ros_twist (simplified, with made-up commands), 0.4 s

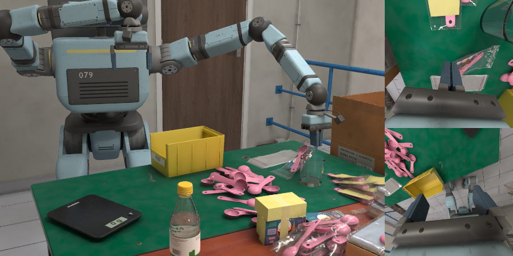R 585 77 396, 0 0 -100, 0 -100 0, 94. L 573 737 102, 11 1 -99, 15 -99 0, 2. Camera 1870 -35 552, -94 22 -27, 23 97 1

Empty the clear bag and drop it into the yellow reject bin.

right_twist: {linear: {x: 0.000, y: 0.000, z: 0.000}, angular: {x: 0.00, y: 0.00, z: 0.00}}
right_gripper: {position: 0.094}
left_twist: {linear: {x: -0.025, y: -0.132, z: 0.154}, angular: {x: 0.00, y: 0.00, z: 0.00}}
left_gripper: {position: 0.000}
